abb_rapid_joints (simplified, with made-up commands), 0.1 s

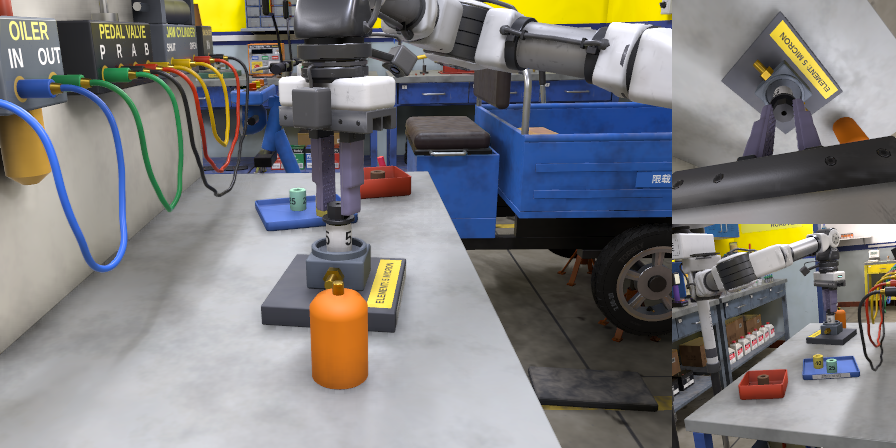R joints 48 96 -76 114 -78 99 -164, 668 73 107, -1 1 -100, -78 62 1, 21. Torso joints 498. Camera 643 675 266, 4 -96 -29, -100 -4 -2
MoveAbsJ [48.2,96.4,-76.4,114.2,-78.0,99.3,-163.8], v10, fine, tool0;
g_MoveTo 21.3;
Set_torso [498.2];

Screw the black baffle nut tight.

MoveAbsJ [48.3,96.8,-76.7,114.1,-77.8,98.9,-158.5], v20, fine, tool0;
g_MoveTo 9.3;
